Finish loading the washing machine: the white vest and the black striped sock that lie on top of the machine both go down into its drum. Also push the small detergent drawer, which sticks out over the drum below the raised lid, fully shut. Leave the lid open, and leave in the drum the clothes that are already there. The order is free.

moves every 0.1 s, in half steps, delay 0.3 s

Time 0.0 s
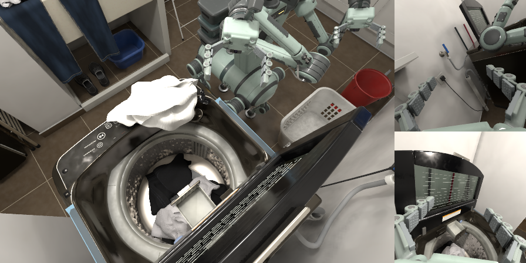C567 R524596323488507401401496512116e600641372 L645639396472507404408528528116e681716474

hold
R490508508504498499500
R474520520511496499500
R456534532515494498500e475438500
R447544542521492497500e477404523
R439550550526490497500e469380537
R433554557528488495500e451370543
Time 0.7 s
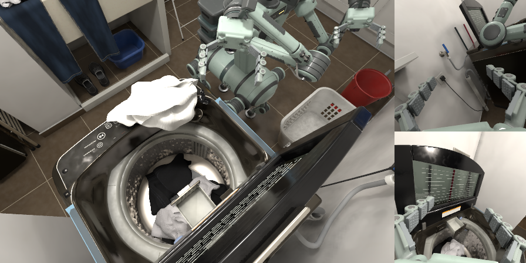C567 R520599326490512401401496510116e598637371 L644639396472507404408528529116e681716474

R429558557530488496500e436374547
R427560557532488498500e428384553
R427560557533490501500e420396557
R426558559533490501500e417408561
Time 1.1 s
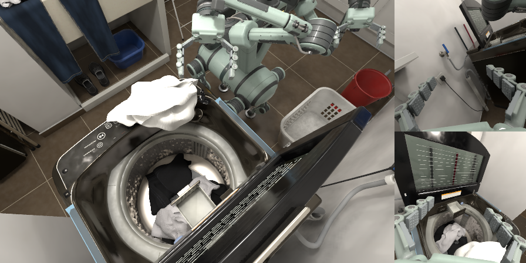C567 R506610337499531405400498501116e590613377 L645639396472507404408528529116e680716474

R428558559531490502500e412430541
R429558557531490502500e409456509
R432556552528490503500e412476489
R437552549526492503500e421488485
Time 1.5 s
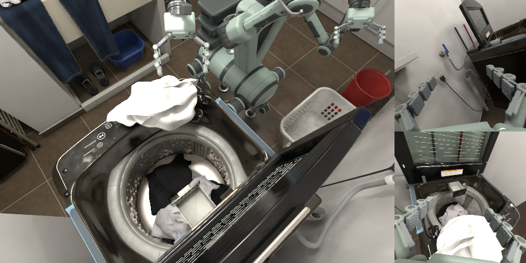C567 R492621348506549413400499492116e572589390 L645639396472507404408528529116e681716474

R444544545524494502500
R452538539520494503500
R461532531515494504500
R466526526514496504500
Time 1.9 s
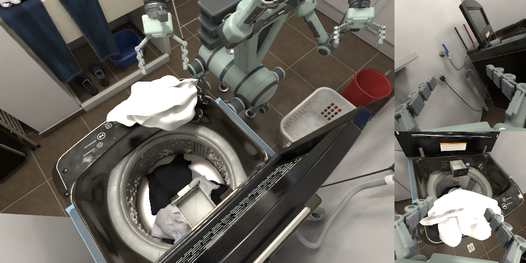C567 R475635362513568428401500483116e553582390 L644639396472507404408528529116e681716474

R479516517510498503500
R492508506
hold
hold
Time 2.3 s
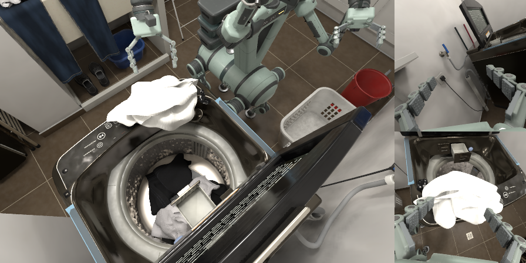C567 R467641368514576436402500479116e541582388 L645639396472507404408528529116e681716474

R501502498
R503514488
R505528474
R507540465
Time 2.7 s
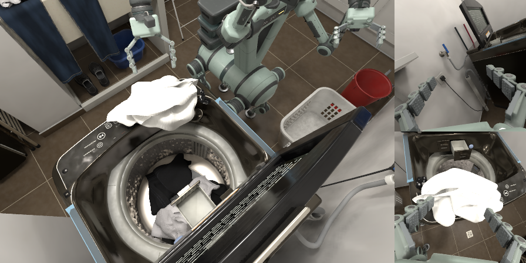C567 R467642368514576437402500478116e540582388 L645639396472507404408528529116e681716474

R508546463e505512481
R508548461e505512481
R508546461e504514478
R507544465e504514478
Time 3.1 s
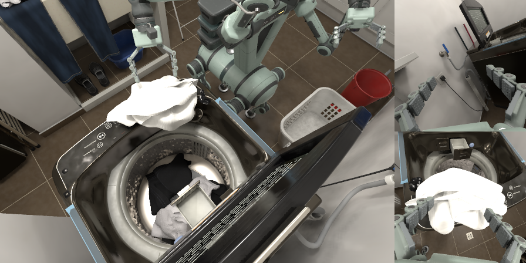C567 R468647364514576437402500478116e541584384 L645639396472507404408528528116e681715474

R506538469e503512482
R505532472e502512486
R506528477e501510488
R502516486e500504494
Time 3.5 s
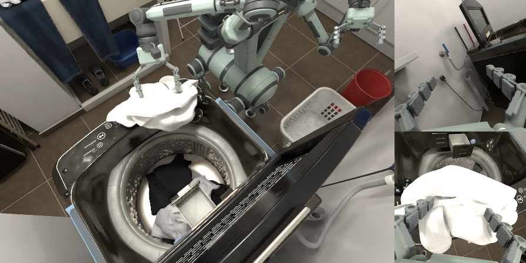C567 R470659354514576437402500478116e542587380 L645639396472507404408528528116e681715474

R501506496
hold
hold
hold
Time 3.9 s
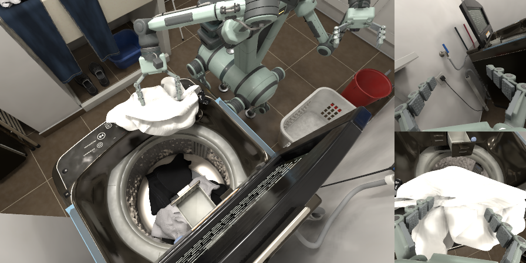C567 R470663350513576437402500479116e542589377 L645639396472507404408528528116e681715474

hold
hold
hold
R501502498501500498490
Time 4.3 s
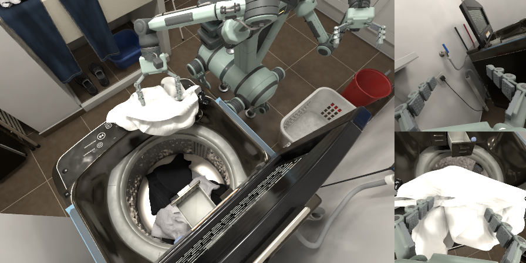C567 R471663351513576437402499479116e542589377 L645639396472507404408528528116e681716474

R501502498501500498490
R501502498500500500490
hold
R500500500501500498490
R500502500501500498490
R501504498501498498490
R501504498501498498490
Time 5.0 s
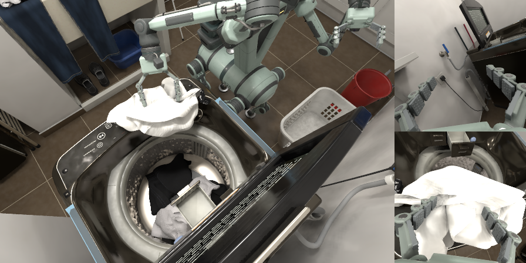C567 R471663350513576437402499479107e542589377 L645639396472507404408528528116e681716474

R501504498501500498490
R502506499501500498490
R502506499501500498490
R502506499502498499490
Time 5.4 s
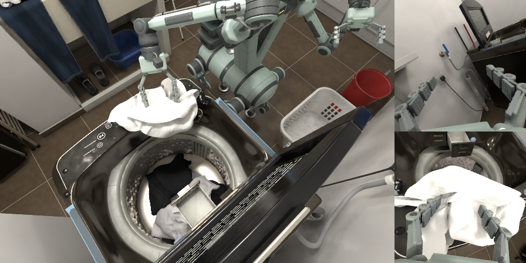C567 R470663351513576437402499479089e542589377 L645639396472507404408528528116e681716474

R502508499503498497490
R501508496501500496490
R501508496501500496490
R502510499501500498490
